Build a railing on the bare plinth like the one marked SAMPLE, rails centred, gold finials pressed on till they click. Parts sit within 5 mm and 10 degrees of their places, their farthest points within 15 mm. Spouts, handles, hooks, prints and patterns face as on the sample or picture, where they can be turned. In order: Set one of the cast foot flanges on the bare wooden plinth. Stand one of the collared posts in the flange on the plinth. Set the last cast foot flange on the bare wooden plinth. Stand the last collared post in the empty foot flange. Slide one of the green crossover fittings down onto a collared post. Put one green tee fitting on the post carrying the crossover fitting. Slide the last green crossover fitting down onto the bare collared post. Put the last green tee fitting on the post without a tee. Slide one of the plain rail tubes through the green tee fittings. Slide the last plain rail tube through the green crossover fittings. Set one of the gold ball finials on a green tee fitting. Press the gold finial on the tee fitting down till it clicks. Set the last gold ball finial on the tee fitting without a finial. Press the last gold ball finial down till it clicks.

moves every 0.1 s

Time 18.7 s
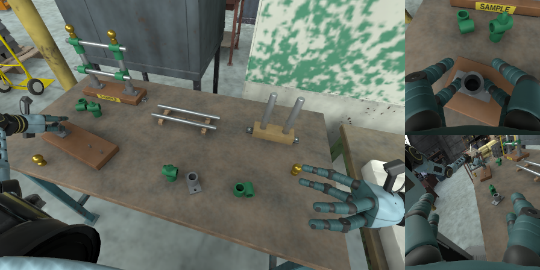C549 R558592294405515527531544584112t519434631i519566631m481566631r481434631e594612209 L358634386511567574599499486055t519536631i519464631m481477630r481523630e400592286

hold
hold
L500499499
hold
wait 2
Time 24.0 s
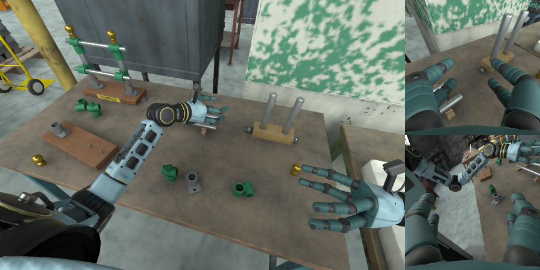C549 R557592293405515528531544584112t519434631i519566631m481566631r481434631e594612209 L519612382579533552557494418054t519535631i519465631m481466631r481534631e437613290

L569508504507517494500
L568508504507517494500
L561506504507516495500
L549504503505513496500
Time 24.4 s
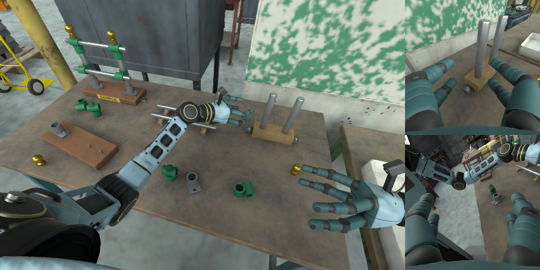C549 R557592293405515528531544584112t519434631i519566631m481566631r481434631e594612209 L541615384590524538539498408054t519535631i519465631m481466631r481534631e451610298

L532502502504509498500
L517500500
hold
hold
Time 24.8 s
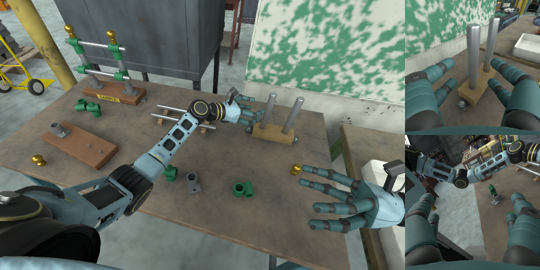C549 R557592293405515527531544584112t519434631i519566631m481566631r481434631e593612209 L550615384593521531532500405054t519535631i519465631m481466631r481534631e458607302

hold
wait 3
L498499500
hold
hold
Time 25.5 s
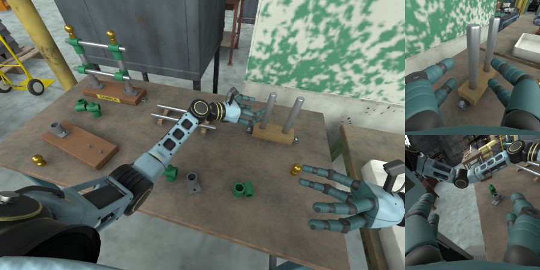C549 R557592293405515527531544584112t519434631i519566631m481566631r481434631e593612209 L549615384593521531532500405054t519535631i519465631m481466631r481534631e458606302

hold
L500500499t500499500i500501500m500501500r500499500
L508501501t500497500i500505500m500505500r500495500
L516503503500500499500t500489498i500516497m500516497r500484497
L525504506t500495499i500507499m500507499r500493499
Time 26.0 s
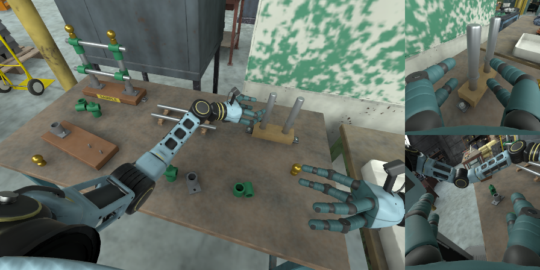C549 R557592293405515527531544584112t519434631i519566631m481566631r481434631e594612209 L551616385593521531532500405050t519533631i519467631m481468631r481532631e460606303

L529506508t500487498i500518496m500518496r500482496
L528506507t500504501i500494501m500494501r500507501
L523505506
L514502503m500489502
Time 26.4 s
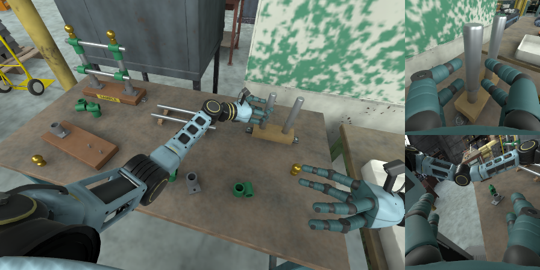C549 R557592293405515527531544584112t519434631i519566631m481566631r481434631e593612209 L561618388593520531532500405037t519528631i519475630m481475630r481525630e469600306

Lr500506501
L501499500
hold
hold
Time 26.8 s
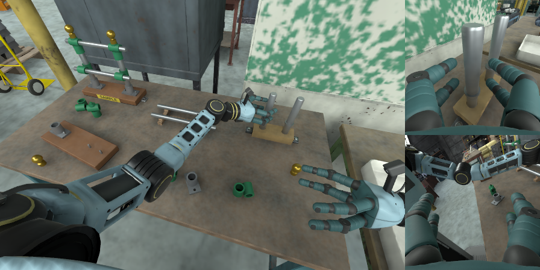C549 R557592293405515527531544584112t519434631i519566631m481566631r481434631e593612209 L563618388593520531532500405046t519531631i519469631m481470631r481531631e471599306

hold
Lt500488500i500512500m500512500r500488500
hold
Lt500488500i500512500m500512500r500488500
Lt500495500i500505500m500505500r500495500
